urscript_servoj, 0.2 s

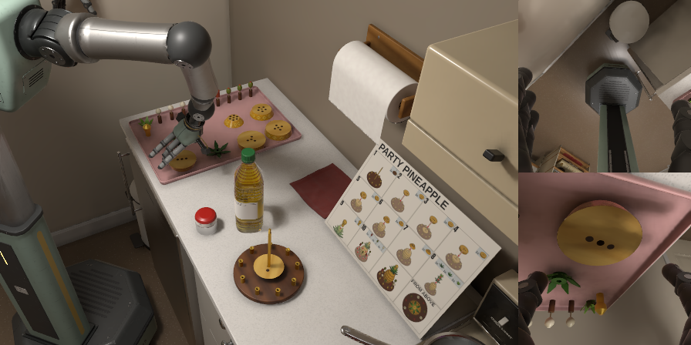R joints 22 104 -76 121 -23 12 -54, 271 -404 73, 14 45 -88, -92 38 5, 111, tips 0 -65 145, 23 102 129, 0 63 147, -23 102 129. L joints 123 19 -124 92 -66 30 -110, 570 125 308, 0 0 -100, 0 -100 0, 126, tips 0 76 145, 23 -74 147, 0 -74 147, -23 -74 147. Torso joints 921. Base. Camera -814 -1051 1113, 69 24 -68, 33 -94 0
servoj([0.3891, 1.8113, -1.3178, 2.1066, -0.3977, 0.2150, -0.9351]) # right
rq_move(31) # right
set_thumb([0.000, -0.065, 0.145]) # right
set_index([0.023, 0.102, 0.129]) # right
set_middle([0.000, 0.063, 0.147]) # right
set_ring([-0.023, 0.102, 0.129]) # right
servoj([2.1394, 0.3346, -2.1699, 1.6067, -1.1593, 0.5186, -1.9240]) # left
rq_move(0) # left
set_thumb([0.000, 0.076, 0.145]) # left
set_index([0.023, -0.074, 0.147]) # left
set_middle([0.000, -0.074, 0.147]) # left
set_ring([-0.023, -0.074, 0.147]) # left
set_torso([0.921])
set_base([0.000, 0.000, 0.0000])

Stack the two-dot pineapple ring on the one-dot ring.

servoj([0.3794, 1.7845, -1.3264, 2.0804, -0.3869, 0.2101, -0.9470]) # right
rq_move(30) # right
set_middle([0.000, 0.064, 0.146]) # right
servoj([2.1390, 0.3334, -2.1700, 1.6051, -1.1595, 0.5192, -1.9243]) # left
set_base([0.000, 0.000, 0.0004])
